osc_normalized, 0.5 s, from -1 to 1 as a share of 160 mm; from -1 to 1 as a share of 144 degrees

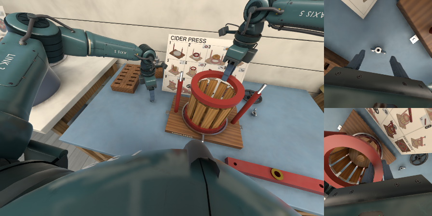R 549 -133 937, 0 1 -100, 86 -51 0, 23. L 537 192 782, 1 -1 -100, -86 -52 0, 72. Base. Head 14 51. Camera 103 19 1220, 61 16 -77, 25 -97 0

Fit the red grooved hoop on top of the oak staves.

[-0.008, -0.013, -0.058, 0.002, 0.004, 0.000, 1.00, 0.000, 0.000, 0.000, 0.000, 0.000, 0.000, -0.31, 0.000, 0.000, 0.000, 0.000, 0.000]
